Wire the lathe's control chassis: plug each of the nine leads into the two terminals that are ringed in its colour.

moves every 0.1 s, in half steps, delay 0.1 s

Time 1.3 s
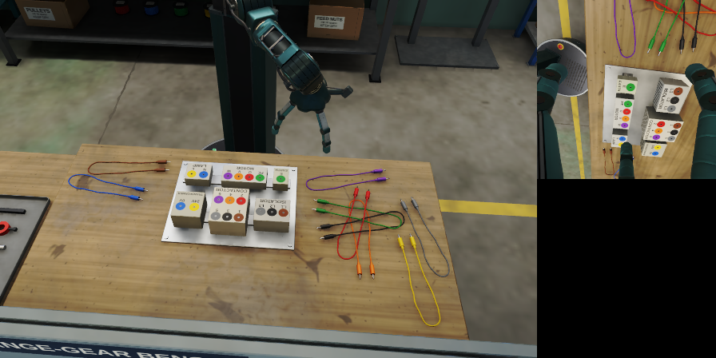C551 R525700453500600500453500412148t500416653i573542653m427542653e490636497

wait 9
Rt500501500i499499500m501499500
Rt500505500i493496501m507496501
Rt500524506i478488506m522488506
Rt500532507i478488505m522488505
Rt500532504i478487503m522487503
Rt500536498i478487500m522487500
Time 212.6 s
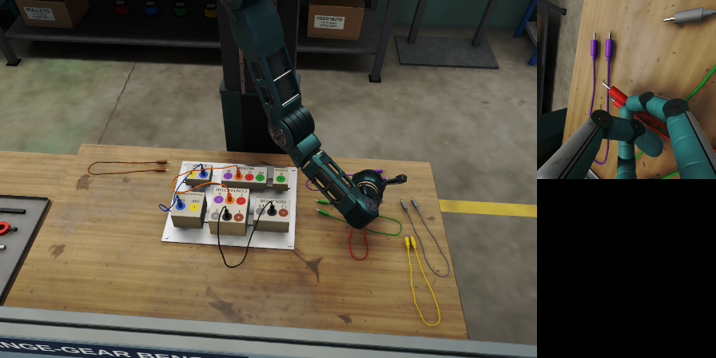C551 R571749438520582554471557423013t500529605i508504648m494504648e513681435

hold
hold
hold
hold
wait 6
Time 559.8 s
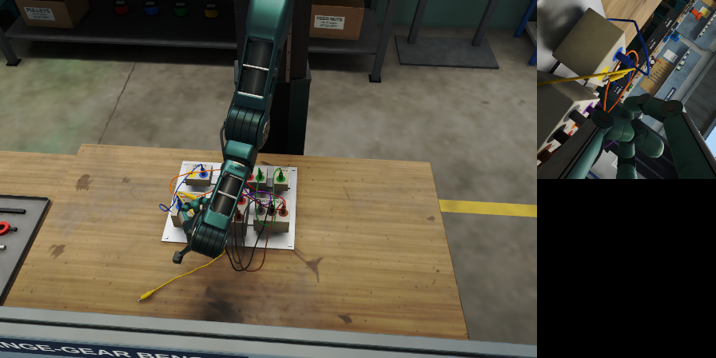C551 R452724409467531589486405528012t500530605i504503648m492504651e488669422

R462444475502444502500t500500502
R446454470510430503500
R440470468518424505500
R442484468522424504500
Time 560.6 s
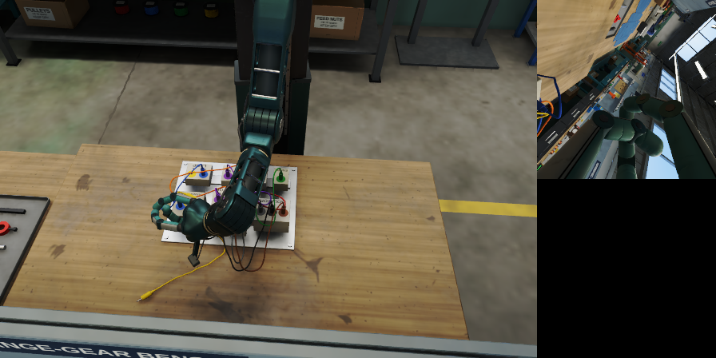C551 R432710393406517530479403491012t500530605i504503648m492504651e497681439

R457504465539430513500t500500501
R463502460543432515500
R471500458545436517500t500500502
R479502455547438517500t500500501
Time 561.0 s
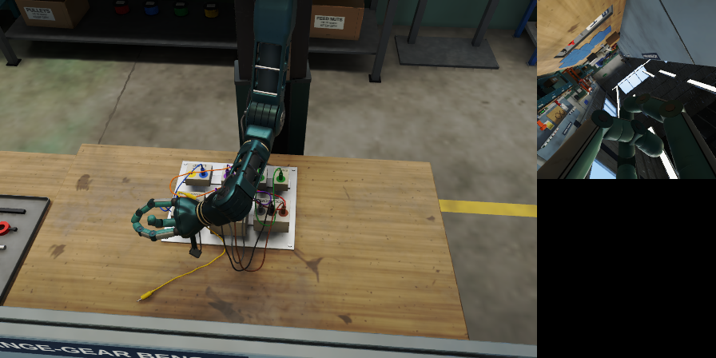C551 R422710385401506484501409458012t500530606i504503648m492504651e498685450

R487500455549440519500
R495500454552442521500
R503500452552444523500t500500499
R509500453554448524500t500499498
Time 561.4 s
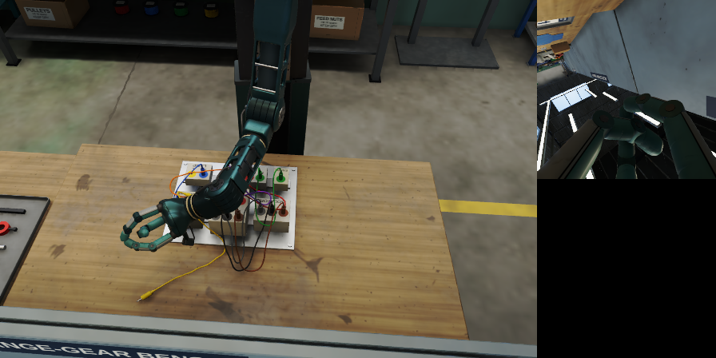C551 R419710374416506445536431437012t500530607i504503648m492504651e498687456

R515498453556448526500
R517498453556450526500
R521498454556454528500
R523498462558456530500t500501501
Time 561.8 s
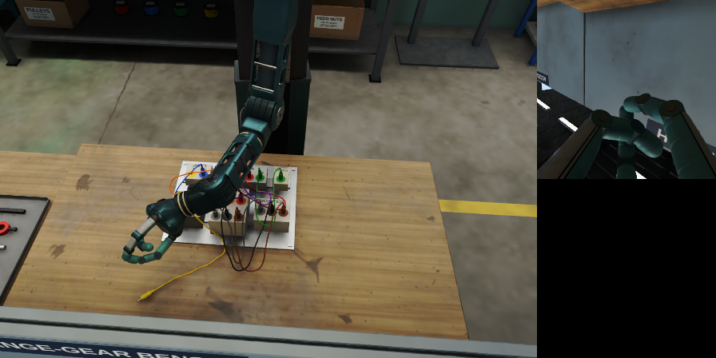C551 R423710363439519423570466437012t500529605i504503648m492504651e497687457

R524500492558456532500t500501502
R518504523558456534500
R513520537559458536500
R507534538559460536500
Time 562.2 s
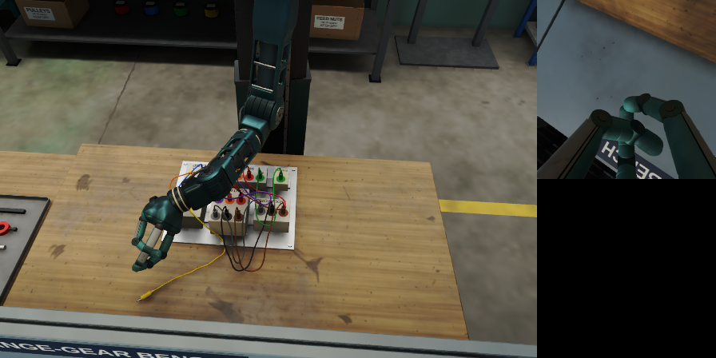C551 R428711361458541419590508458012t500530606i504503648m492504651e497688459

R504546528557462538500t500500499
R501554518557464540500t500499498
R501562512557464540500
R503566510557464542500
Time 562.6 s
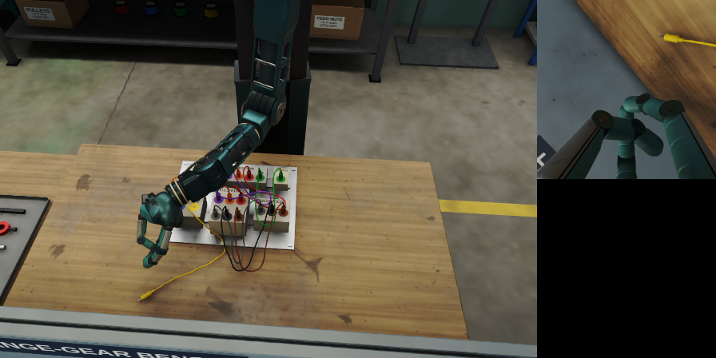C551 R429720367465562430589545495012t500529605i504503648m492504651e498689463

R503570508557466544500
R502574506553468542500t500501501
R498576502543474535500t500501502
R496570500530482524500
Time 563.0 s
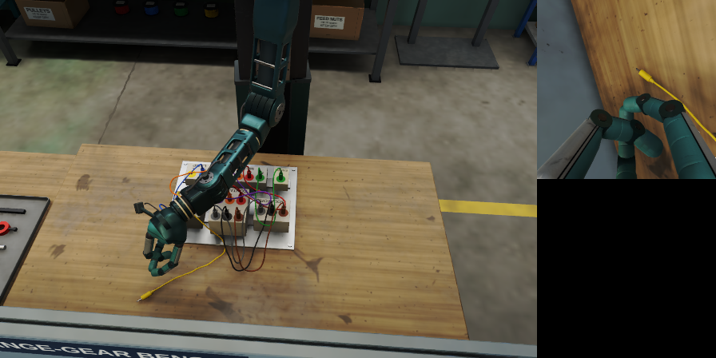C551 R429735369458575449568563537012t500529605i504503648m492504651e497688461

R494552496517490513500
R496532496
R496512496t500500499
Rt500499498
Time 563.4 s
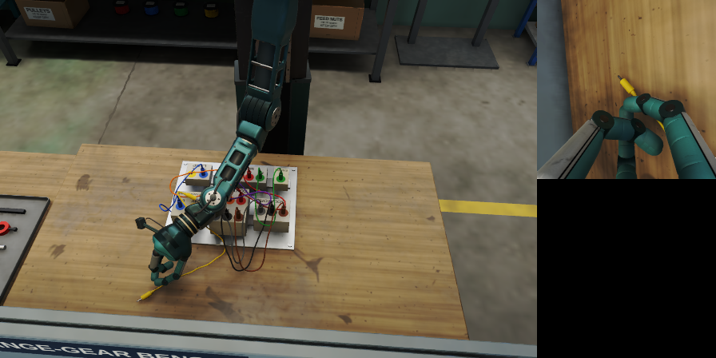C551 R428747369453577457556564552012t500530607i504503648m492504651e495687456

hold
R500500500
hold
Rt500501501
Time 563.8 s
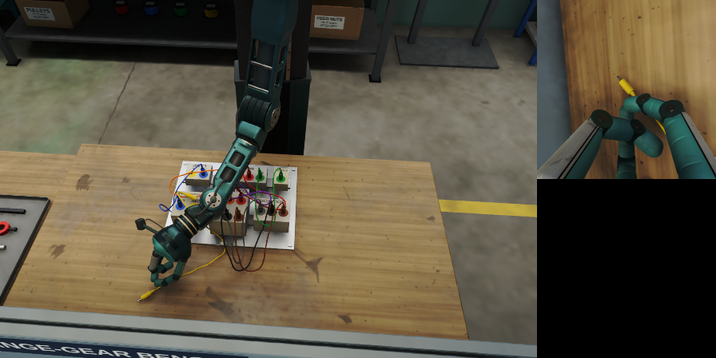C551 R428747369453577456556564552012t500529605i504503648m492504651e494687456

Rt500501502i509505505m492504502
Ri511506505
Ri510506504
hold
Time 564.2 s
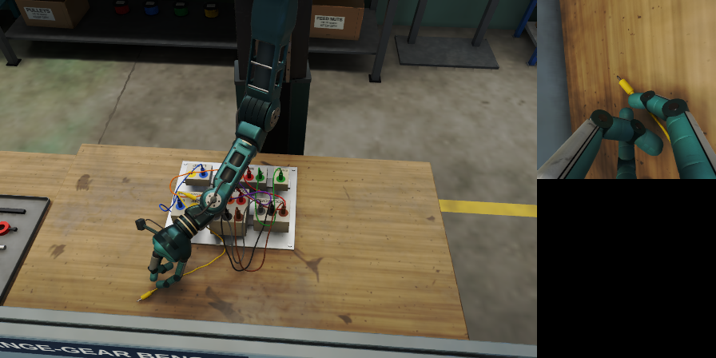C551 R428747369453577456556564552023t500530607i512507652m486508652e494687456

Rt500500498
Rt500499498
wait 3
Rt500501501
Rt500501502
hold
hold
R494510494502506498500
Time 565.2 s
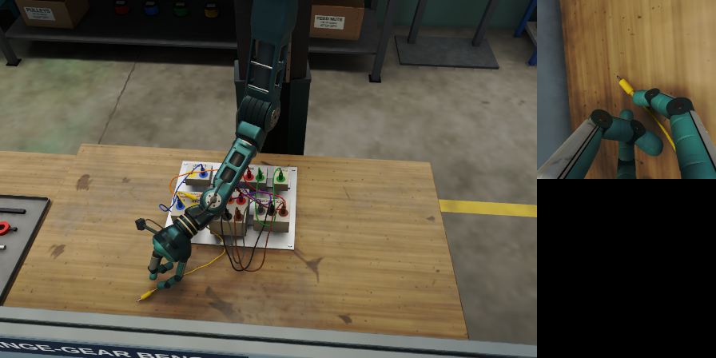C551 R428747369453577456556564552027t500530606i515509653m485509653e494687456

R487520487502514498500
R485526483504516496500
R487528485504512496500
R489526491502508498500
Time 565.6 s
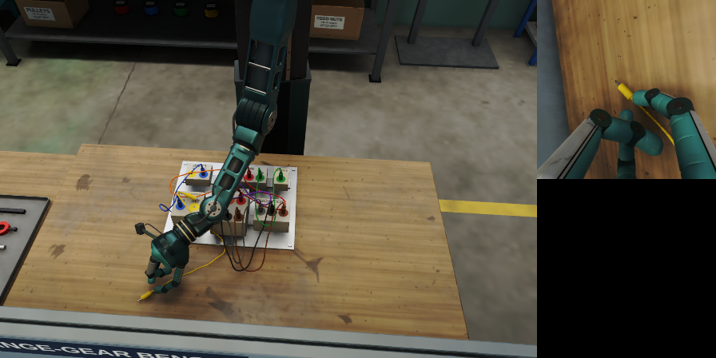C551 R426750367451578461561563548027t500530606i515509653m485509653e491684449

R496520494
R498514498
R500510500
Ri502501501m498501501
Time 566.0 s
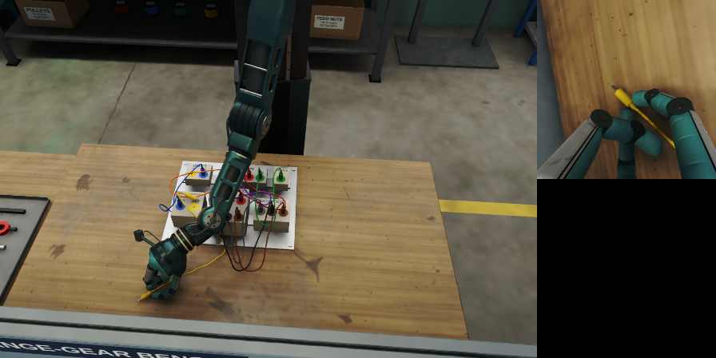C551 R424754365450578463563562546025t500530607i514508652m486508652e488681442

R500510500i503502501m497502501
Ri504502502m496503502
Ri505503503m494503503
Ri506504503m493504503
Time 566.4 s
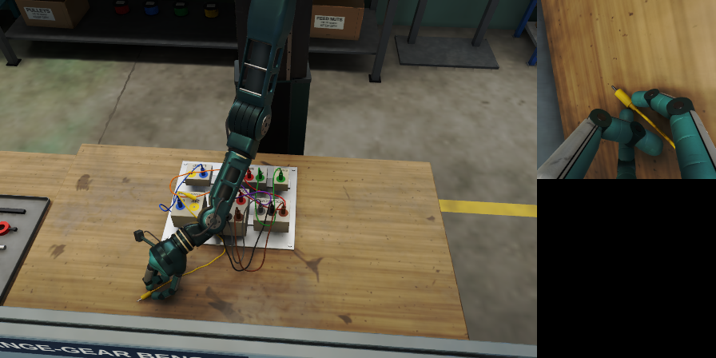C551 R424754365450578463563562546025t500530607i514508651m486508651e488681441

R502508502
R502506502
hold
hold
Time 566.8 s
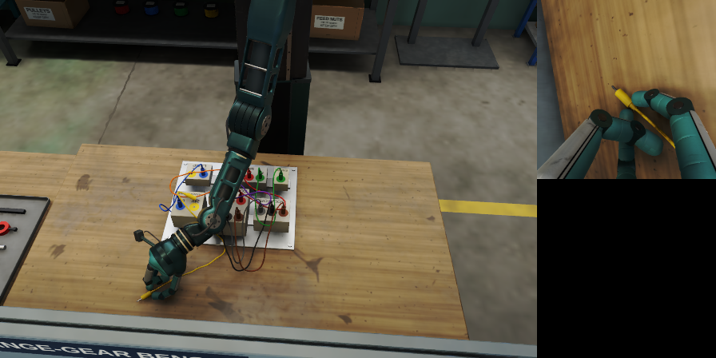C551 R424754365450578463563562546025t500530606i514508652m485508652e488681442

R500506502i494497500m506497500
Ri488493493m512493493
hold
hold
Ri495497497m505497497
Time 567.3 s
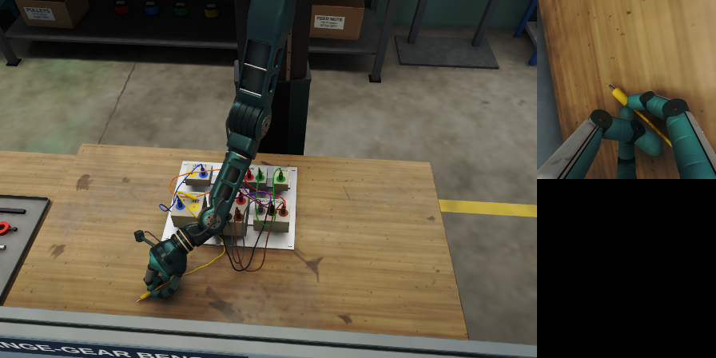C551 R424755365451579463563562547016t500530607i508505649m491505649e488681442

hold
Rt500499498
hold
hold
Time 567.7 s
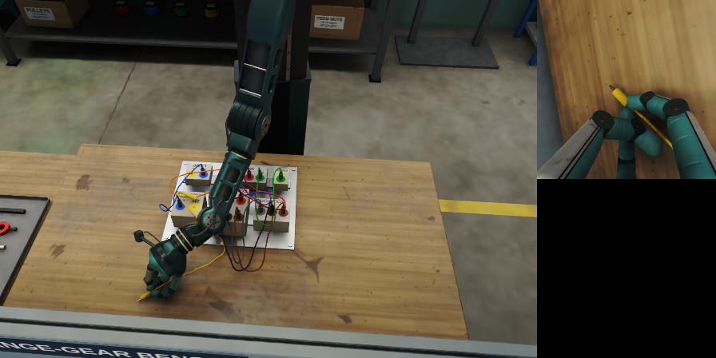C551 R424755365450579463563562547016t500529606i509505649m491505649e488681442

R500504500
R500506500
R500506498t500501501
R500502500
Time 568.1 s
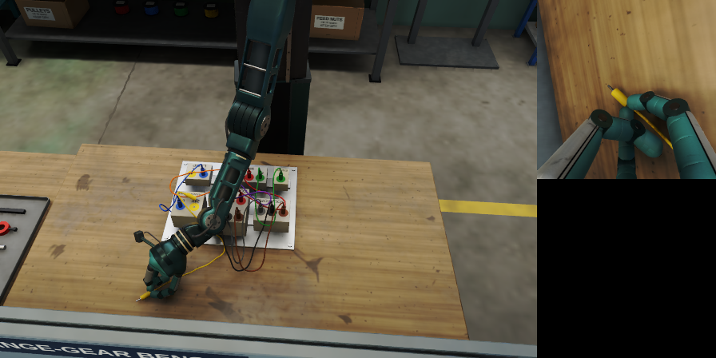C551 R424755365450579463563562547016t500529605i509505649m491505649e488681441

R500490500t500501501
R500474500t500500501
R500462500
R502464502
